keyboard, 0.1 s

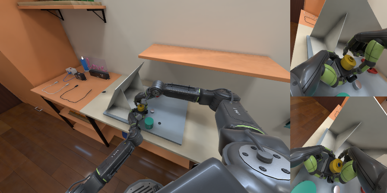R -30 507 450, 1 100 0, -83 1 55, 37, tips 15 11 124, 15 82 125, 6 43 73, -10 42 63, -22 39 58. L -37 552 434, 50 42 75, 83 -1 -55, 60, tips 15 -10 124, 24 -86 125, 6 -85 126, -10 -43 56, -22 -42 51. Base. Head -25 42. Camera 608, 0 67 74, 100 0 0

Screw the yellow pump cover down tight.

R> q9 x1 L> x15
